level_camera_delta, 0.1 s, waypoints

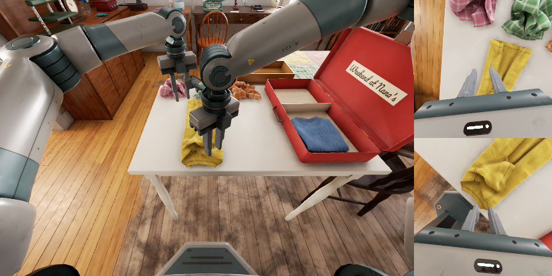R 20 396 309, 0 100 0, 79 0 61, 31. L -105 376 572, 0 100 1, 92 0 39, 37. Base. Head 0 48. Camera 476, 0 75 67, 100 0 0

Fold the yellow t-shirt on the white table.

R515498500501475500500 L480497456499485499500 B500501500 E499500
